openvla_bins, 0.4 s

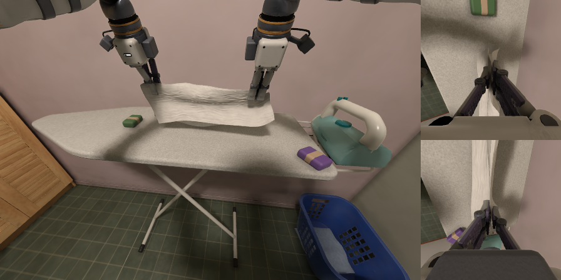R 131 -132 399, 6 55 83, 13 -83 54, 3. L -174 -161 439, 5 55 83, 13 -83 54, 3. Camera 1154, 0 -82 -58

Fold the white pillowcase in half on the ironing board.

129 130 134 157 132 125 9 128 131 133 157 131 124 9
